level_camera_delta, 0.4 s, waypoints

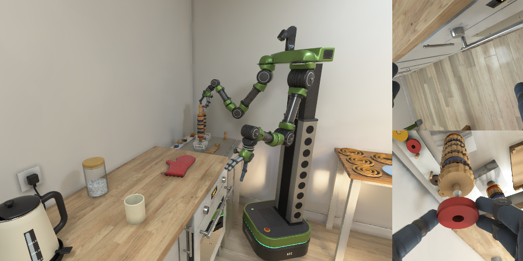R 66 324 1951, -27 92 -28, 71 -1 -70, 38, tips 0 -28 145, 12 28 146, -12 28 146. L 203 531 1002, -54 74 -40, 59 68 44, 126, tips 0 75 145, 12 -74 147, -12 -74 147. Base. Camera 1513, 0 28 96, 100 1 0

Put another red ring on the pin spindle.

R502531501499500500485t500508498i500491498m500492498 L500500500 B500500500
